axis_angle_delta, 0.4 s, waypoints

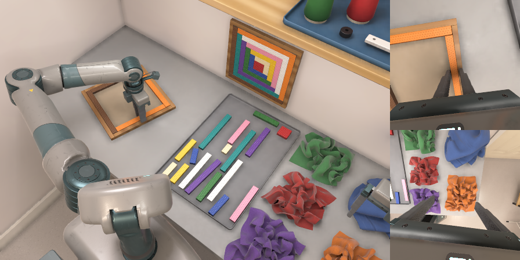R 520 -334 282, 0 0 -100, 0 -100 0, 128. L 455 548 27, 0 0 -100, -21 -98 0, 28. Camera -31 -240 1172, 42 41 -81, 70 -72 -1

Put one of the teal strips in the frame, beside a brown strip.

right position: 0.0 0.0 0.0; rotation: -0.11 -0.02 0.99 0.6
left position: 0.3 -1.1 2.5; rotation: -0.69 -0.60 0.41 0.1
